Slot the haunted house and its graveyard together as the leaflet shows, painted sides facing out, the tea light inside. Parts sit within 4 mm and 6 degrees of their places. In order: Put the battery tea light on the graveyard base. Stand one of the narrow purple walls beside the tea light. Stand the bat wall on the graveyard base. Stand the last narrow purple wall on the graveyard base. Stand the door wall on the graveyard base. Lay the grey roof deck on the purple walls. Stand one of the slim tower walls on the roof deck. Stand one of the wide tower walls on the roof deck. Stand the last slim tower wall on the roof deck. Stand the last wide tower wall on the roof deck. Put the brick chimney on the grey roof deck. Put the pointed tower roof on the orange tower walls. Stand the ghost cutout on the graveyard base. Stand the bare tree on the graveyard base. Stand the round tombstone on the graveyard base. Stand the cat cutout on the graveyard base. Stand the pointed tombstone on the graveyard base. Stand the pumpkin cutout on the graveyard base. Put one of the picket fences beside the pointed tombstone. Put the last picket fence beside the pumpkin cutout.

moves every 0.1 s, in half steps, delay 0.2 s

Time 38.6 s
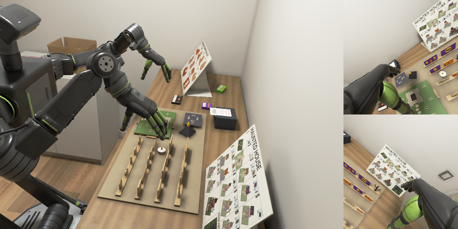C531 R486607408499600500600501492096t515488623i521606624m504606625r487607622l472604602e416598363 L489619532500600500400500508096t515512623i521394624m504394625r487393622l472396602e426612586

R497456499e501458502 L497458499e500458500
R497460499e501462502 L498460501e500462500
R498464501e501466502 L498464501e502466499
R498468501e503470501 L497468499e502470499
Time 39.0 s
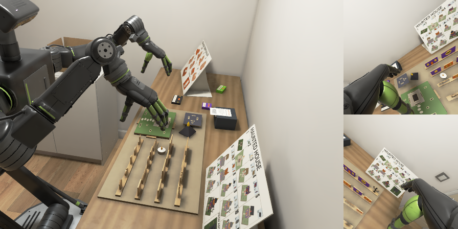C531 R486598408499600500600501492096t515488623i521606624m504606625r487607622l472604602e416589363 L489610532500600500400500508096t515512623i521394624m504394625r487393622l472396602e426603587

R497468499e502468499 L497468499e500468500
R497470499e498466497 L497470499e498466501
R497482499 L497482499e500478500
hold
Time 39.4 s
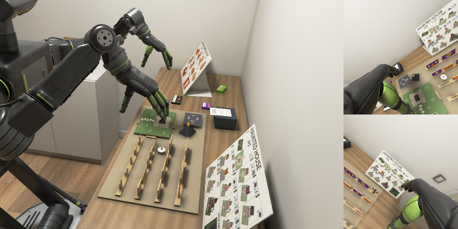C531 R486592408499600500600501492096t515488623i521606624m504606625r487607622l472604602e416582362 L489604532500600500400500508096t515512623i521394624m504394625r487393622l472396602e425596587

hold
hold
hold
hold
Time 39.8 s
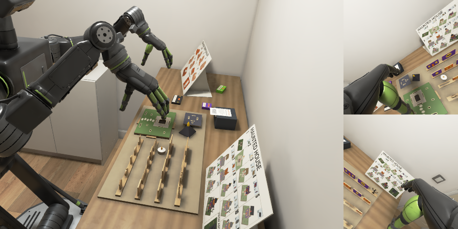C531 R486592408499600500600501492096t515488623i521606624m504606625r487607622l472604602e416581362 L489604532500600500400500508096t515512623i521394624m504394625r487393622l472396602e425595587

B499502495
B498505484
B497510469
B496515455
B494519443
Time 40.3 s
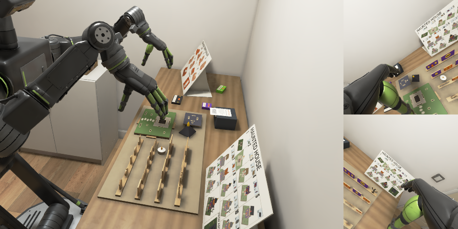C531 R483592405499600500599501489096t515488623i521606624m504606625r487607622l472604602e410581362 L490604529500600501401500511096t515512623i521394624m504394625r487393622l472396602e430595586

B494522435
B493524429
B493524427
B493524428
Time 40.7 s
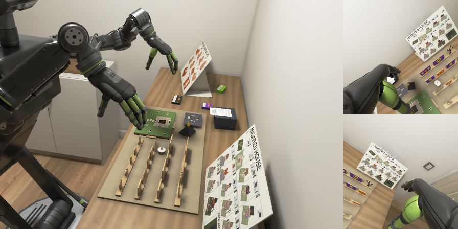C531 R467591393500600500596501472096t515488623i521606624m504606625r487607622l472604602e386581363 L496604513500600500404500528096t515512623i521394624m504394625r487393622l472396602e448595580

B494523433
B495520440
B495516450
B496512463
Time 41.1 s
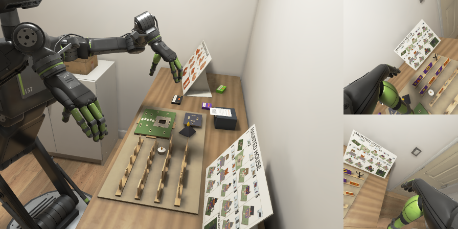C531 R444591381500600500587501450096t515488623i521606624m504606625r487607622l472604602e361581370 L499604492500600500413500550096t515512623i521394624m504394625r487393622l472396602e466595569

B498508476
hold
hold
hold
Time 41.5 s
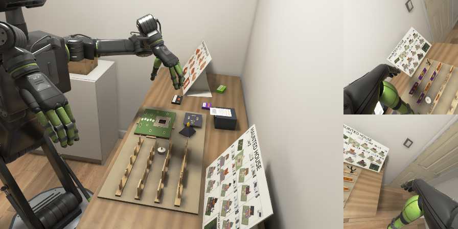C531 R436591379500600500583501444096t515488623i521606624m504606625r487607622l472604602e352581373 L499604485500600500417500556096t515512623i521394624m504394625r487393622l472396602e472595564

hold
hold
hold
hold
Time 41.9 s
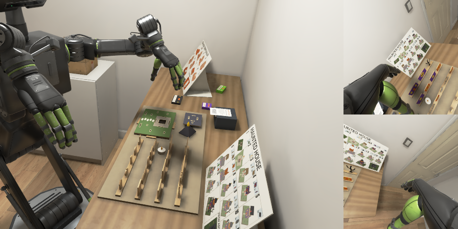C531 R436592378500600501583501444096t515488623i521606624m504606625r487607622l472604602e352581373 L499604484500600500417500556096t515512623i521394624m504394625r487393622l472396602e472595564

hold
hold
Lm500502500
Li498500500m500519499r500511501l500502501
Li496500500m500544485r500542494l502524507
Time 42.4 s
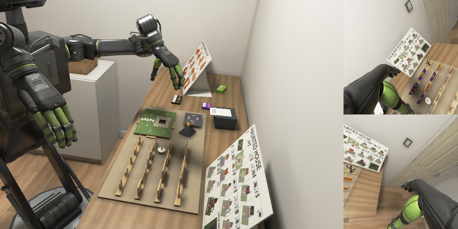C531 R436592378500600501583501444096t515488623i521606624m504606625r487607622l472604602e352581373 L499604485500600500417500556096t515512623i521394624m504394625r487393622l472396602e472595564

Li495500500m501556462r502564467l506554496
Lm502543456r503553448l507562468
Li498500500m502519467r502525453l504539454
Lr501504475l502513464
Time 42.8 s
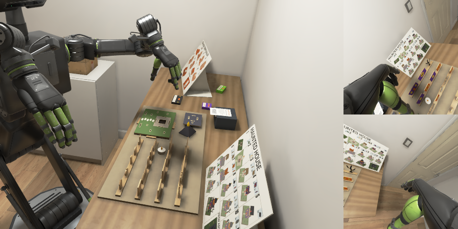C531 R436592378500600501583501444096t515488623i521606624m504606625r487607622l472604602e352581373 L499604485500600500417500556073t515512623i516395624m505452592r489456593l477448599e472595564

Lm501501493
Lt500499500i500501500m500500496r500500497l501500494
L498502508500494500500t500488501i500511501
L501508521500482500500t500488501
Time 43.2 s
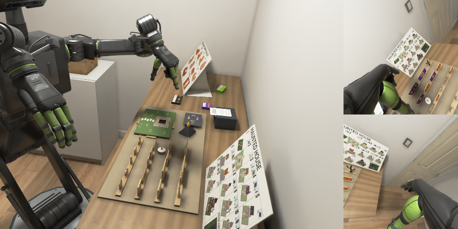C531 R436592378500600501583501444096t515488623i521606624m504606625r487607622l472604602e352581373 L499604485500600500417500556071t515512623i516395624m506456576r490460568l479461563e472595564

L500524523500472500500t500485501i500515501
L499540517500466500500t499487500i499514500
L498550508500464500500t500487500i500514500
L498556504502464499500t500493500i500506500m500500499r500500499l500500499
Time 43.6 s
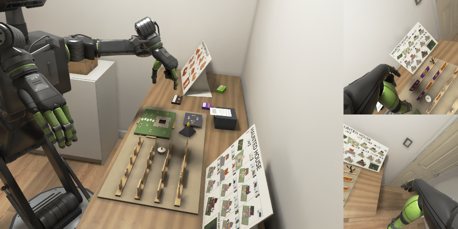C531 R436591378500600500583501444096t515488623i521606624m504606625r487607622l472604602e352581373 L500611489500600500407500536043t515494624i515415625m506456575r490460566l479461560e471597566

L499556503502464499500t501480498i501518498m500500497r500500498l500500498
L499554503500462500500t500495500i500506500m500500499r500499500l500500499
L498554504500462500500t501481497i502520496m500500498r500499498l500500498
L497554502500464500500t499507501i499492501m500500502r500500501l500500501
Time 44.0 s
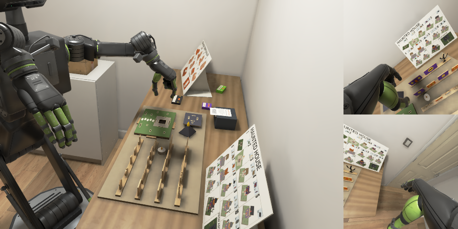C531 R436592378500600501583501444096t515488623i521606624m504606625r487607622l472604602e352581373 L500623489500600500400500509022t515479624i516428625m506456573r490460565l479461559e471601564

L497554502501464497500t500507501e504516479
L499554503502464499500e505504481
L499552503500464500500e505502481
L498554504500462500500e506500478
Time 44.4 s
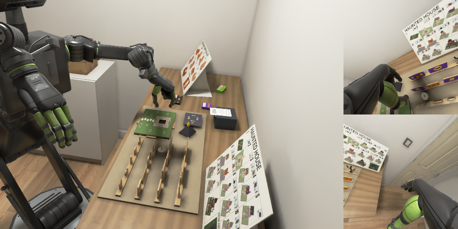C531 R436592378500600500583501444096t515488623i521606624m504606625r487607622l472604602e352581373 L500634489501600501401501485030t515484625i515422625m506456574r490460566l478461560e472605560

L497556502500462500500e506502471
L498554501500464500500e505504474
L498554501500464500500e505506469
L498552501500464500500e505504469
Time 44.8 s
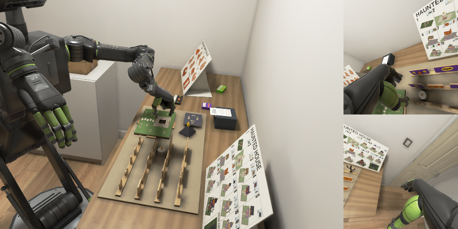C531 R436592378500600501583501444096t515488623i521606624m504606625r487607622l472604602e352581373 L500647490500600500409501458032t515486625i515421625m506456575r490460566l478461560e473605555

L497554502500462500500e504508467
L498554504500462500500e503510466
L499556503500464500500e503508466
L498554501500464500500e502508464
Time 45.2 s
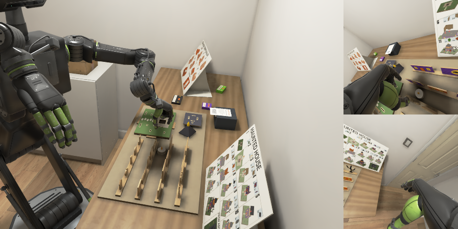C531 R436592378500600500583501444096t515488623i521606624m504606625r487607622l472604602e352581373 L500659490500600501424501435032t515486625i515421625m506456575r490460566l478461560e474607549

L498552501499464498500e501506467
L498552501499464498500e500508465
L499550503500472500500e499512470
L499548503500484500500
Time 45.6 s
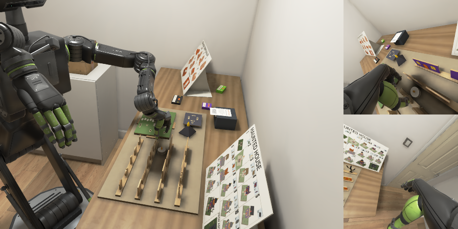C531 R436592378500600501583501444096t515488623i521606624m504606625r487607622l472604602e352581373 L500671490501600500445501417032t515486625i515421625m506456575r490460566l478461560e474608542

L497540502500492500500
L497532502
L498518501
hold
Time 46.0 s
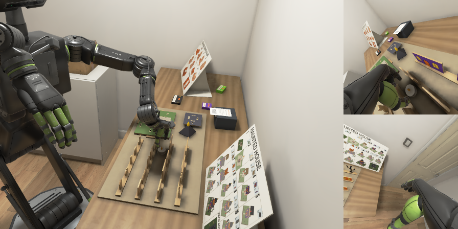C531 R436592378500600501583501444096t515488623i521606624m504606625r487607622l472604602e352581373 L500681490500600501452501412032t515486625i515421625m506456575r490460566l478461560e473613539

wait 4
L499496503
hold
hold
hold
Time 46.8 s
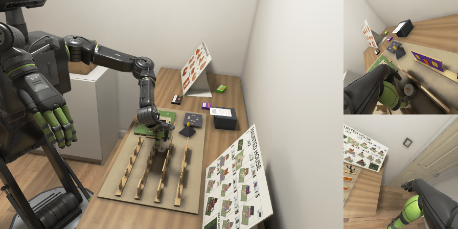C531 R436592378500600501583501444096t515488623i521606624m504606625r487607622l472604602e352581373 L500681490500600500452501412032t515486625i515421625m506456575r490460566l478461560e473613539

L499508498
L501518497
L499526498498502501500
L498532501
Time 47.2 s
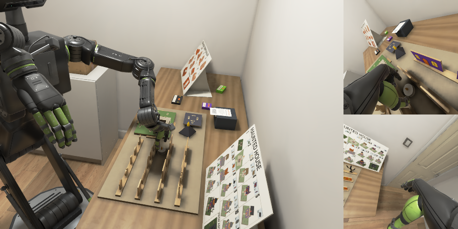C531 R436592378500600501583501444096t515488623i521606624m504606625r487607622l472604602e352581373 L501684489500600500452500412032t515486625i515421625m506456575r490460566l478461560e473614538

L497528502
L499520503
L499510503
L498502501
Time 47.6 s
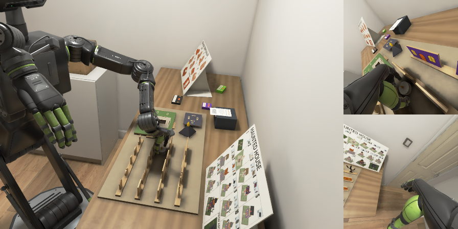C531 R436592378500600501583501444096t515488623i521606624m504606625r487607622l472604602e352581373 L501689489500600500451500413032t515486625i515421625m506456575r490460566l478461560e472617538

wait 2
Lt500493500i500505500
hold
Li500505500
Lt500495500i500505500
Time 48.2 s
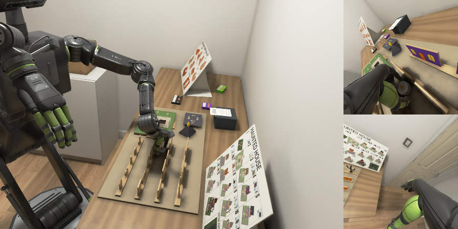C531 R436592378500600501583501444096t515488623i521606624m504606625r487607622l472604602e352581373 L500690489500600500451500413028t515483625i515423625m506456575r490460566l478461560e472617538

Lt500495500i500505500
Li500505500
Lt500500499i500503500
Lt500496499i501505499m500500499r500500499l501500499
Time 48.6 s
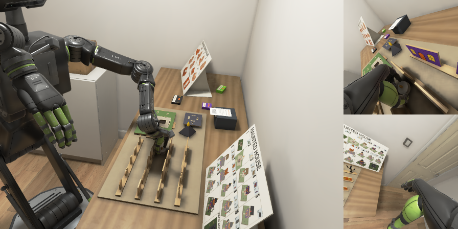C531 R436592378500600501583501444096t515488623i521606624m504606625r487607622l472604602e352581373 L500690489500600500451500413020t515477625i515428626m506456575r490460566l478461560e472617538

Lt500494499i501506499m500500497r500500497l501500497
Lt500493499
L498494501m500500497r500500497
L498480501i500506499m500500497r500500497l500500498
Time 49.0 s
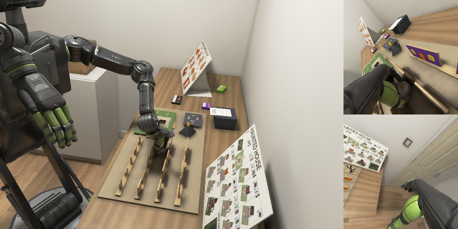C531 R436592378500600501583501444096t515488623i521606624m504606625r487607622l472604602e352581373 L501690489500600500451500413019t515477625i516429626m506456573r490460564l479461558e472617538

L499462503m500500497l500500498
L498446513t501494499m500500497r500499498l500499498
L497440530500502500500e508466533
L497452562500504500500m500500498r500499499l500499499e505466562
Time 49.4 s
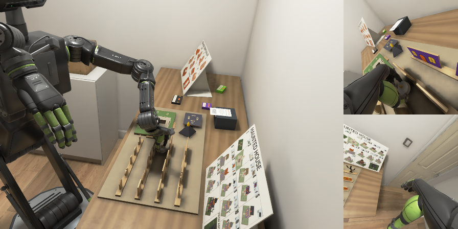C531 R436592378500600501583501444096t515488623i521606624m504606625r487607622l472604602e352581373 L500685490500600500451500413018t515476624i515429626m506456569r490460561l479461555e473614540

L497474593500506500500e496474591
L497490609500508500500r500499499l500499499
L497494609500510500500
L496498607501508502500
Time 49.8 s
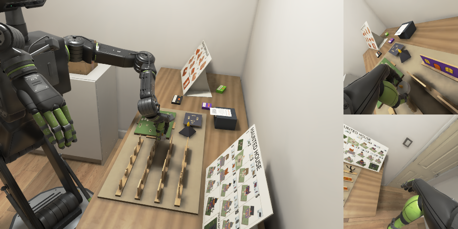C531 R436592378500600501583501444096t515488623i521606624m504606625r487607622l472604602e352581373 L500676504500600500448500415018t515476624i515429626m506456567r490459560l478460554e472608558

L497500604501508502500
L497502604500508500500
L496504603502508499500
L495508594502508499500
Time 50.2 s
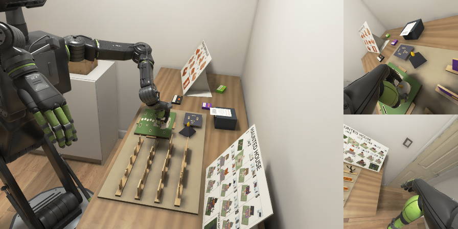C531 R436592378500600501583501444096t515488623i521606624m504606625r487607622l472604602e352581373 L500677528500600500442500418018t515476624i515429626m506456567r490459559l478459554e464605580

L497512581500506500500
L497520562500504500500
L496526544500504500500
L497526523
